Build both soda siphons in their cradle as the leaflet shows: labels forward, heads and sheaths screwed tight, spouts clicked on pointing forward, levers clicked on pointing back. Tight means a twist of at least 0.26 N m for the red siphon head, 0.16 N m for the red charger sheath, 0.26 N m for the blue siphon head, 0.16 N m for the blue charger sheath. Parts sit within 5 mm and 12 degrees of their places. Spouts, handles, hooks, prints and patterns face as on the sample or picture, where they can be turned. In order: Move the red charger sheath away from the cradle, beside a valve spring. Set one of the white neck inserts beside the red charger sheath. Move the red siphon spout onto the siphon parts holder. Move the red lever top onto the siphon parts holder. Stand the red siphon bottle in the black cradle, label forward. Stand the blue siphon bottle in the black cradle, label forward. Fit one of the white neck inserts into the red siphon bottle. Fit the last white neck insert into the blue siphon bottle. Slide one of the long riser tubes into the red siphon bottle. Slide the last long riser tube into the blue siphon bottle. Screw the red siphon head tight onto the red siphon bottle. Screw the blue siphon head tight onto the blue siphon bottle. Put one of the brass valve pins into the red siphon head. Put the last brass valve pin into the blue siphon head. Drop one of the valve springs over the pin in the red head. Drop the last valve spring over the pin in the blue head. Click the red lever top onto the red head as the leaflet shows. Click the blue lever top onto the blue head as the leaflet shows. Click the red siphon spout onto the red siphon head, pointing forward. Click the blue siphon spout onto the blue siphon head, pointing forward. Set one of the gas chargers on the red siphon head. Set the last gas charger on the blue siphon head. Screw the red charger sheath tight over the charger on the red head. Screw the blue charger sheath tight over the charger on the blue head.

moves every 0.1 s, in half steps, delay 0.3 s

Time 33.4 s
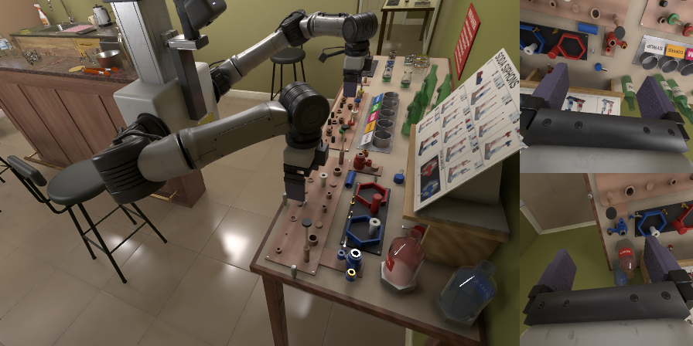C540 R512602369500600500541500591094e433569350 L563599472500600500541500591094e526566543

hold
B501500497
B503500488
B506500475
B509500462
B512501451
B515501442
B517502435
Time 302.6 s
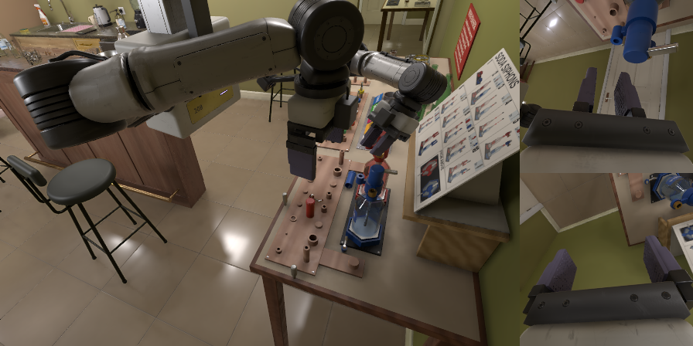C540 R515565343500600500555500583094e434532338 L556606400449585488541512410027e559578483

L465528545525490474500
L461550546520492478500
L463572543514494484500e506516523
L466586540509496490500
L469590537
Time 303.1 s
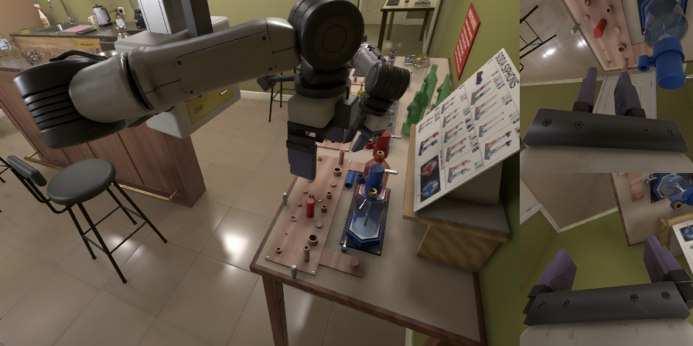C540 R515565343500600500555500583094e434532338 L548611411471596505553521418027e562573489

L469592532502500499500
L470594530
L472594529
L472594529
L472592529e492546518
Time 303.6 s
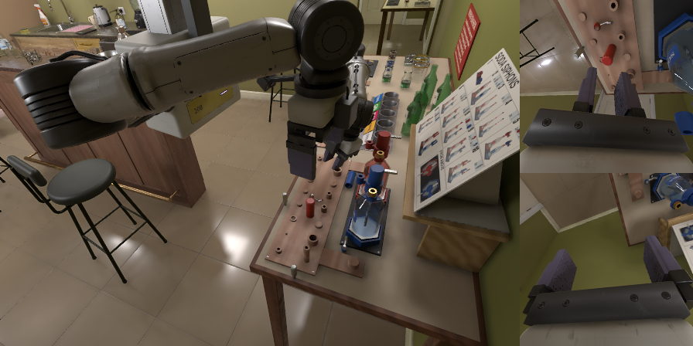C540 R515565343500600500555500583094e434532338 L538638422477597510556522420027e563586497

L473588527e490542514
L476580522e490540512
L481570518e489534506
L487552511
L491534505
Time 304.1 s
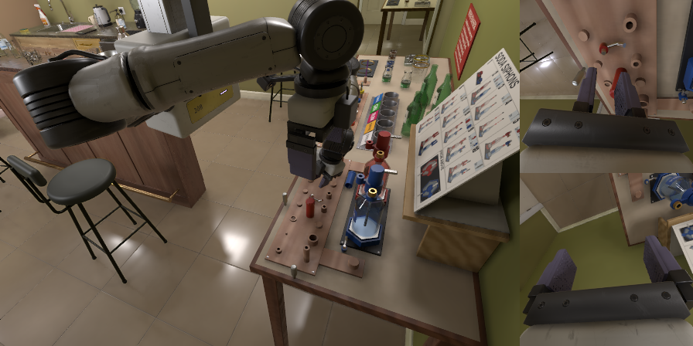C540 R515565343500600500555500583094e434532338 L531662430477597510556522420027e560598502

L494518502
hold
hold
hold
hold
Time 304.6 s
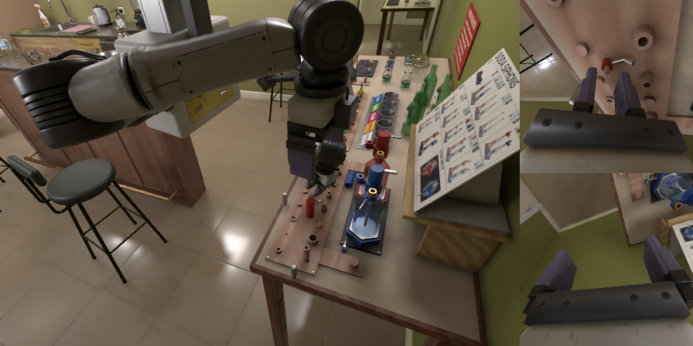C540 R515565343500600500555500583094e434531338 L528671431477597510556522420027e559603502

L500504500502502499500
L498510501505504496500
L496520499505504496500
L494526500506502498500
L492526503
L494522502
L497514503
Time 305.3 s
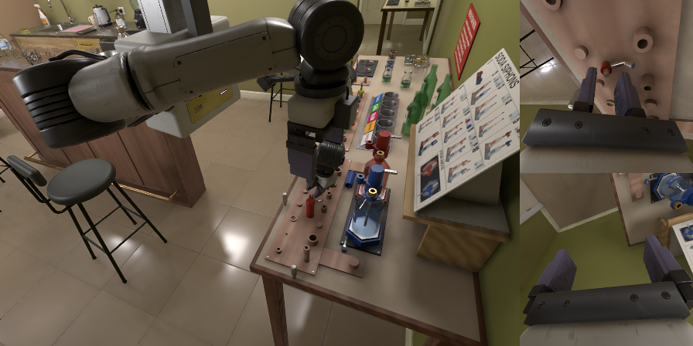C540 R515565343500600500555500583094e434531338 L528673431479597513555523420027e558603500

hold
hold
L500500500500500500473
hold
hold
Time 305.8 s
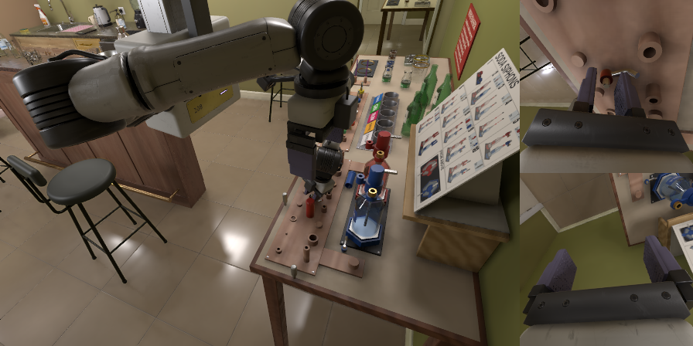C540 R515565343500600500555500583094e434531338 L527678432480597515555524420027e557606499

hold
hold
hold
hold
hold
hold
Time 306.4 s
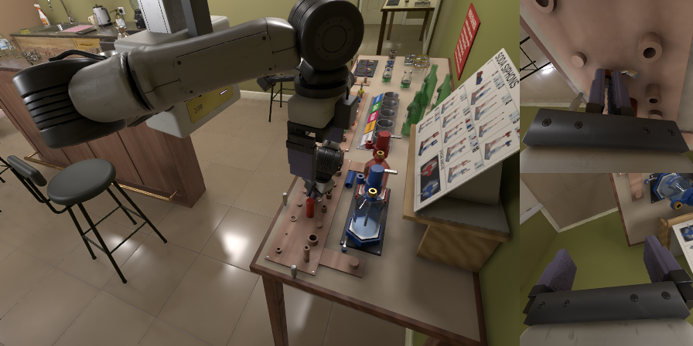C540 R515565343500600500555500583094e434531338 L527678432480597515555524420008e557606499

hold
L500490500
R500500500500500500460 L502478499
R502504506502498499460 L503460501496494501500
R503508514503498497460 L503448503493486505500
R503514526508496493500 L505450509487470511500
R505522537511492490500 L509456512481456518500
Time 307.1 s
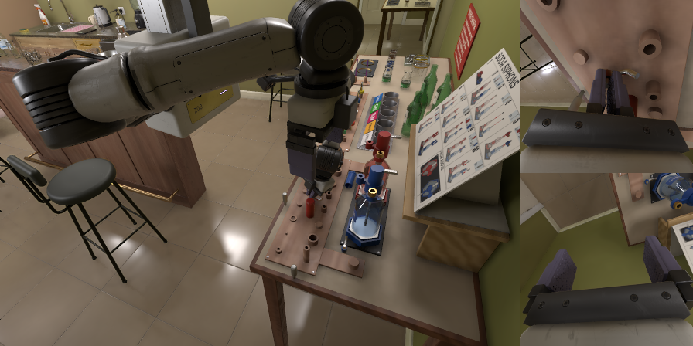C540 R515565343500600500555500583094e434532338 L527675432479597514555524420007e558604501

R508532550517488488460 L510460516478448523500e508498586
R510538562520486484460 L510460516480446528500e502498589
R511542572520486480500 L510458516483446534500e496502589
R512546581522484477500 L510458516484448538500
R511550583523484475500 L511458517485450540500
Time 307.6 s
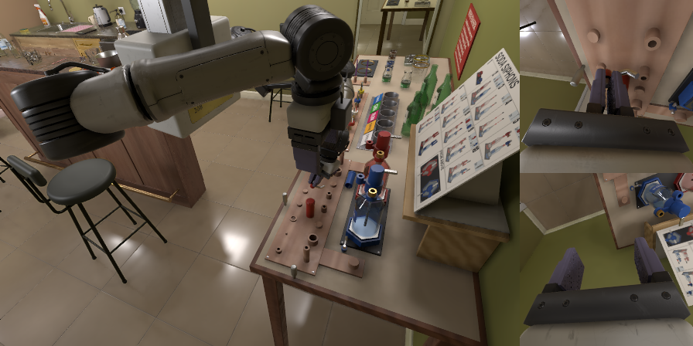C540 R516571353508599511548486586061e432537335 L529662435465593490577523441007e560602520

R513546583523484475500e495540487 L512456517488452543500
R512546581523484475500e498536490 L512456517489454546500
R512546581522484473500 L512454515491458550500
R512548581520486472500 L512454517492462554500
R512546581520486472500 L513456519493466556500
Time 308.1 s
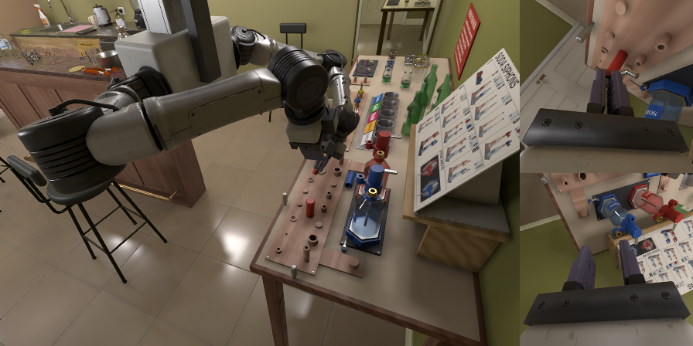C540 R520583375526591533529460587035e431547332 L532650439447572456584548477007e556603542

R512546581520486472500 L513454519496470559500
R512546581519486470500 L513452519497474561500
R512546581519488470500e522548503 L513452519495478562500
R512544581519490470500e528546507 L514454521495482563500
R510544579516490469500e531550508 L514454521496488565500e468536522
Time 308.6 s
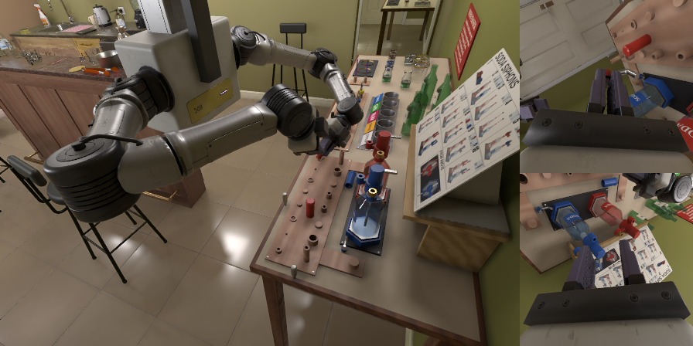C540 R523595395541576551507442581035e433558330 L535638443437542435557582497007e551605553

R510544579516490469500e535556513 L514454521496492565500e459554517
R512546579516492469500 L513458519495496563500e457560509
R511544577516492469500 L513466519496500559500e456560503
R510540573514492469500 L510480516496502546500e461554497
R512536568511496472500 L505496509497504533500e468544495
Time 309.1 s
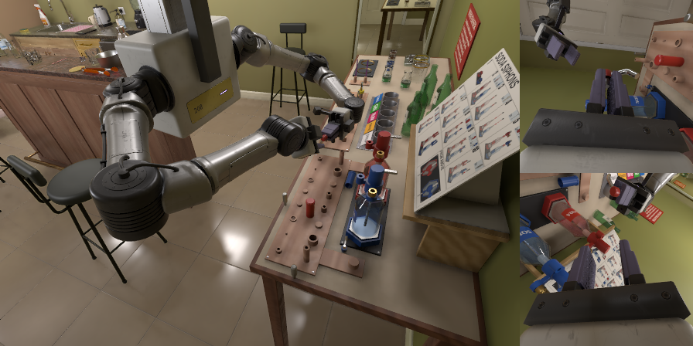C540 R526607417554552566480431570035e441572332 L539625449435500424501600499007e543613561

R517530560508498480500 L493506492498502518500e475540484
R522524549506498487500 L482512479e477540478
R520516533 L480508473500500500500e484532480
R514510521 L484500478e490520484
R508504510 L492496490
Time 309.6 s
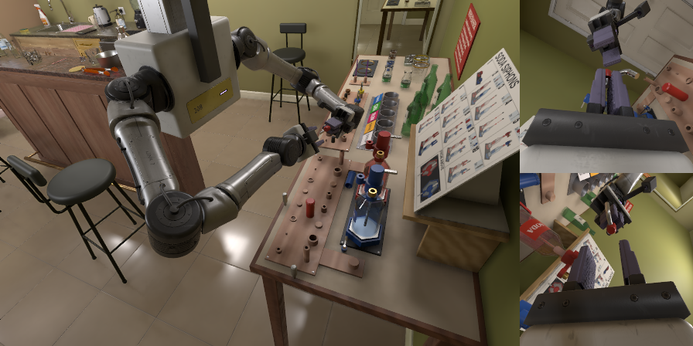C540 R529618437560529575459431560035e448598340 L541621452439474425464593497007e534626560

hold
hold
hold
R504500501501500496500
R508500504501500491500
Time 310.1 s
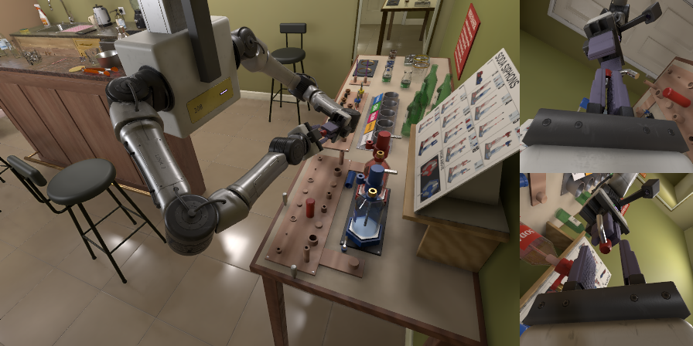C540 R533620442560526575457431559035e452604345 L538622447439474425464593497007e531631556

R513504512501500491500
R519506517500500494500
R519506518 L500500500
R514504516
R505504509
R501502504
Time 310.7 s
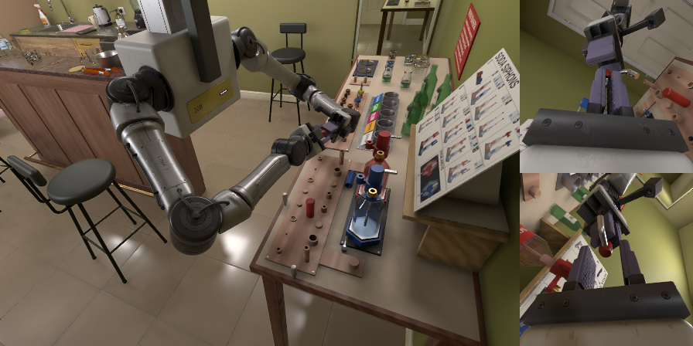C540 R535621444562522575453434558035e453608348 L538622448439474425464593497007e531631556

hold
R502500499500500500475
hold
hold
hold
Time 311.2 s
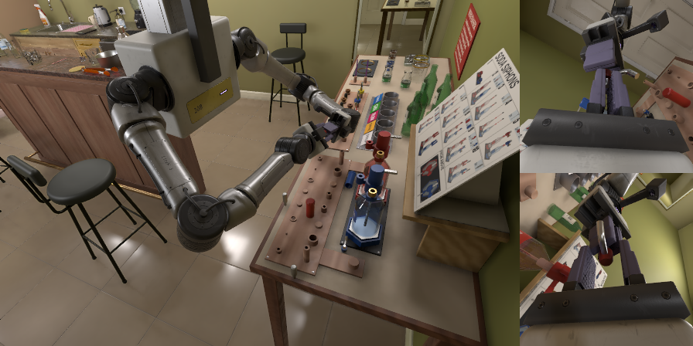C540 R537621447562522575453434558035e455609350 L538622447439474425464593497007e531631556

hold
hold
hold
hold
L500500500500500500516
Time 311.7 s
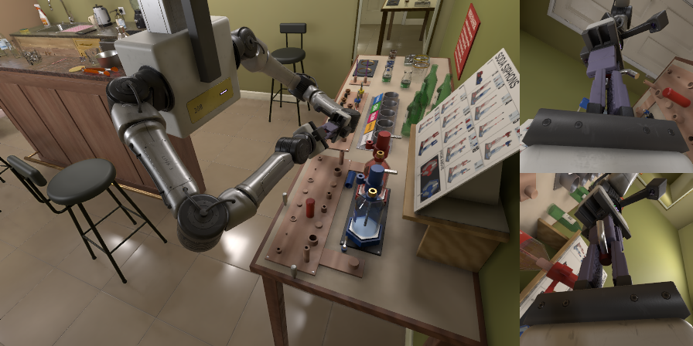C540 R538621447562522575453434558016e456609350 L538622447439474425464593497007e531631556

hold
hold
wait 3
L503500503
L509504512e492506503
L517508524e488510507
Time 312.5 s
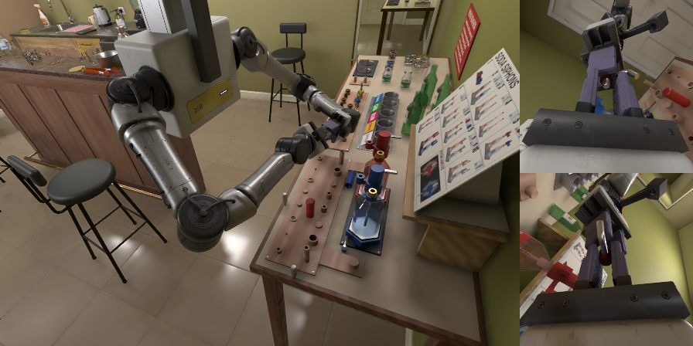C540 R538621447562522575453434558016e456609350 L538622447439474425464593497023e531631556

L526512531e484510508
R502498499499500503500 L530510540505500496500e484504514
R508498497496502508500 L528506549512500491500e485498523
R516498496491502516500 L519494553521500482500e499472543
R528498494484504527500 L506480553534500471500e521430563
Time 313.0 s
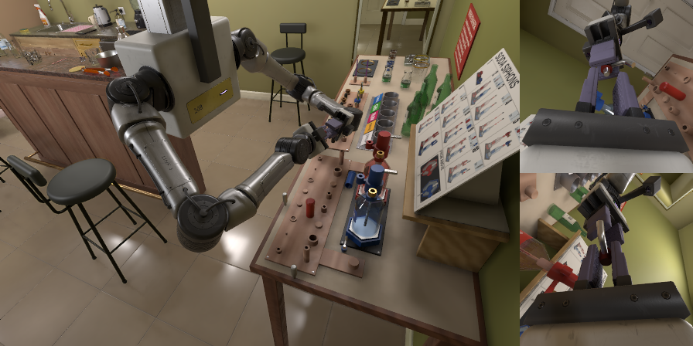C540 R538621447562522575453434558016e456609350 L542624453439475425464593497023e529632558

R541496489478506538500 L498468554546500462500
R550494486471510549500 L496464559553500457500
R555494482465514555500 L493464564555500457500
R556492480462518559500 L494462566556500456500
R556490480459522557500 L497460567556502454500
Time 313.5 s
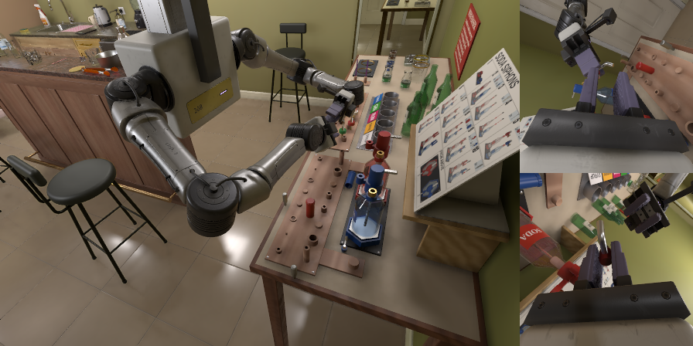C540 R545621444556547568472433569016e464596350 L545619467438514423488596527023e531619571

R556488480457524556500 L499460568556502454500
R554488478457524552500 L498460571555500457500
R552486479456526548500 L498458571556500456500
R546494481459524540500 L499458568555500457500
R539502484465520532500 L500458566551500458500
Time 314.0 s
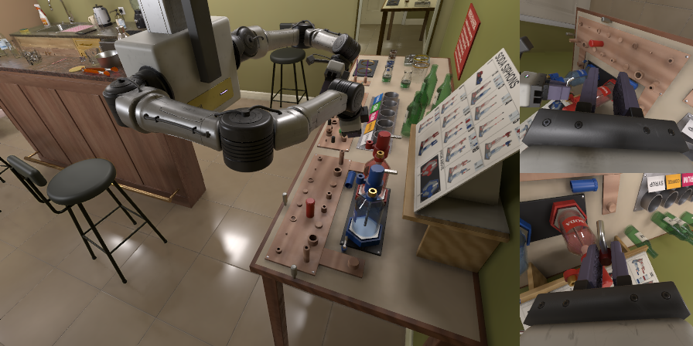C540 R560618439528590533517461590016e485569367 L544609486457573447525566571023e535584586

R525514487474514522500 L500462559545502465500
R512520493487506511500 L500468547537502472500
R505520496494502502500 L499478532527502480500
L499486520517500488500
R500504500500500500500 L500492511511500494500
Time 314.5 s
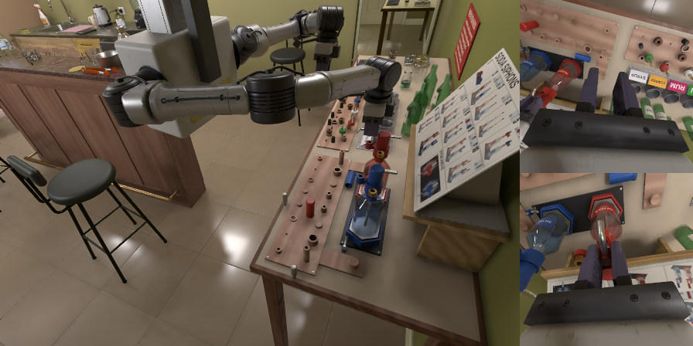C540 R570618435501600501540498592016e498562395 L544598504491599488540514591023e536575587

hold
hold
hold
hold
R500502500499498498490
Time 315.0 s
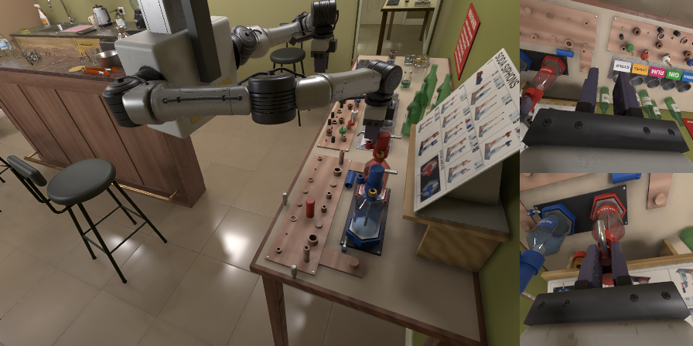C540 R571620434500600500541500591016e498564397 L544595508500600500541500591023e538577584

R501506497
R501510497499498498500
R499514498
R500518500
R500518500
R501518502
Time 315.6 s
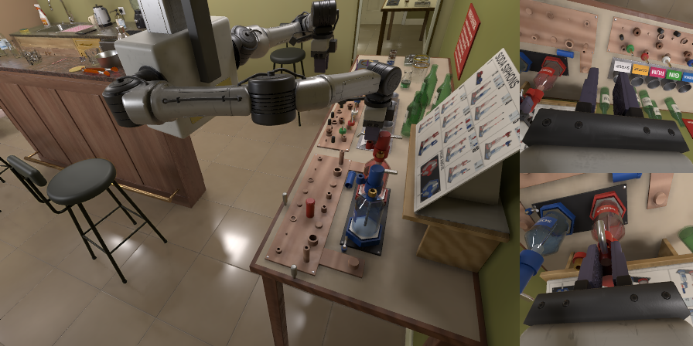C540 R571621434502600500540499592015e498564396 L544595508500600500541500591023e538577584

R500518500
R500520500
R500528500
R500534500
R500538500
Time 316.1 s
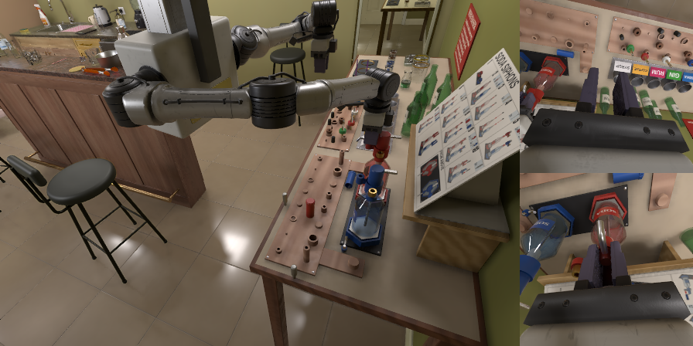C540 R571625434502600500540499592015e498566396 L544595507500600500541500591023e538577584

hold
hold
R498528501
R498518501
R498508501
R500500500
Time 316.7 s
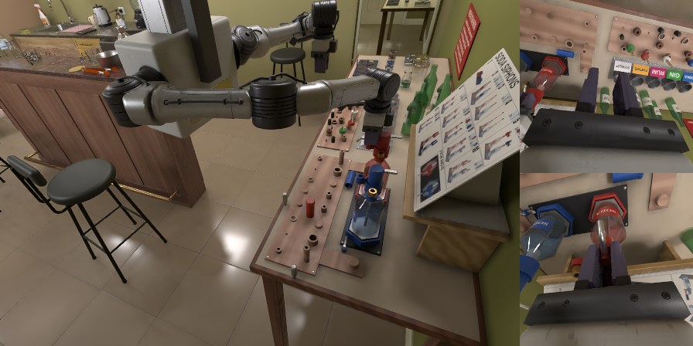C540 R571625434502600500540499592015e498567396 L544595507500600500541500591023e538577584

R500498500
hold
hold
hold
R500498500500500500515
hold
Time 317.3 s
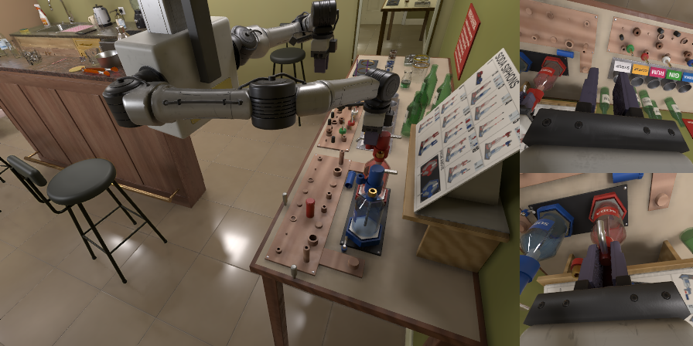C540 R571625434502600500539499592015e498567396 L544595508500600500541500591023e538577584

hold
hold
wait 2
R500496500
R500484500
R500470500
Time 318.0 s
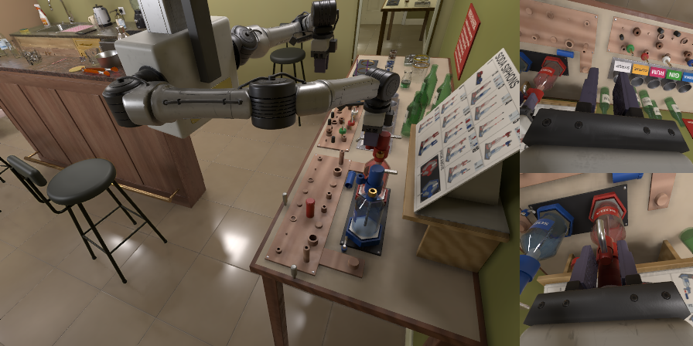C540 R571625434502600500539499592030e498566396 L544595508500600500541500591023e538577584

R500458500
R497450499
R495444498
R490460489497504499505
R478488476494510496500
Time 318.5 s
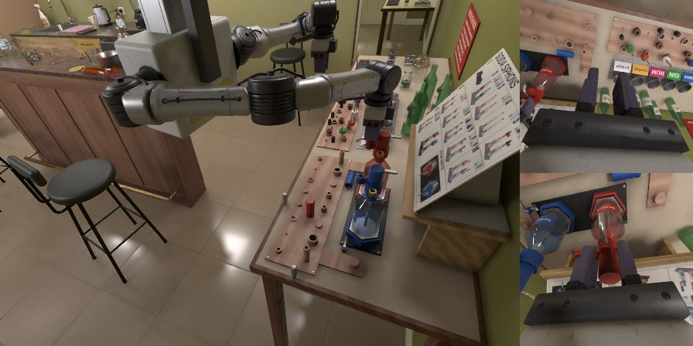C540 R571619434502600500539499592030e498563396 L544595508500600500541500591023e538577584

R464518464494516494500
R451540452495520491500
R443552444493524488500
R438558440493526488500
R436562436493528488500
